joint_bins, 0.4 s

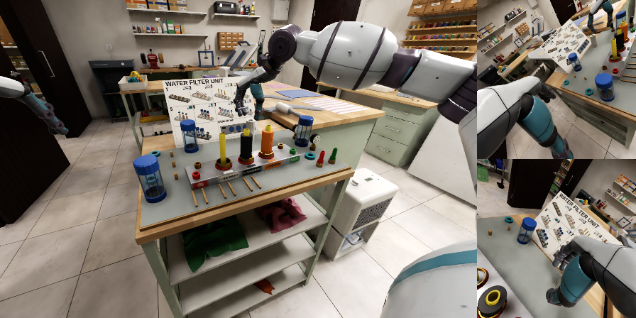R joints -2 102 51 100 90 -66 20, 729 -538 178, 0 0 -100, 100 2 0, 54, tips 22 21 153, 34 95 154, 9 95 154. L joints 114 29 -43 95 75 -94 7, 797 49 225, 0 -1 -100, -65 76 -1, 119, tips 21 14 152, 30 -130 154, 6 -130 154. Torso joints 280. Camera 245 -59 392, 64 -56 -52, -66 -75 0

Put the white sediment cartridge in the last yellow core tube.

108 147 125 78 155 148 92 116 128 128 128 128 128 128 128 128 128 128 128 128 128 128 128 128 255 128 128 128 128 128 128 128 128 128 128
